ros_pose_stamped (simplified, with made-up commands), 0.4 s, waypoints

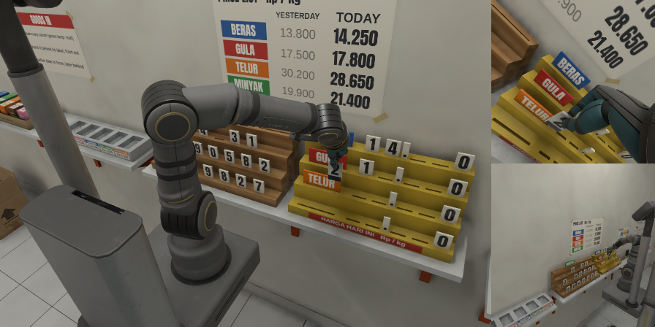R 382 -221 1047, 6 1 -100, 100 -7 6, 0, tips 12 30 105, 14 44 106, 5 36 60. Base. Camera -345 -439 1585, 68 46 -57, 51 -86 -9
pose: {position: {x: 0.3822, y: -0.2213, z: 1.0474}, orientation: {x: 0.731, y: 0.681, z: 0.028, w: 0.017}}
gripper: {position: 0.0000}
thumb: {thumb_x: 0.0123, thumb_y: 0.0297, thumb_z: 0.1050}
index: {index_x: 0.0139, index_y: 0.0436, index_z: 0.1056}
middle: {middle_x: 0.0055, middle_y: 0.0362, middle_z: 0.0604}
base: {forward: 0.0000, left: 0.0000, turn_left: 0.000}

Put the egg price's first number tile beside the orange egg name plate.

pose: {position: {x: 0.4082, y: -0.2814, z: 1.0212}, orientation: {x: 0.732, y: 0.681, z: 0.025, w: 0.022}}
thumb: {thumb_x: 0.0127, thumb_y: 0.0340, thumb_z: 0.1040}
index: {index_x: 0.0135, index_y: 0.0438, index_z: 0.1052}
middle: {middle_x: 0.0054, middle_y: 0.0362, middle_z: 0.0603}
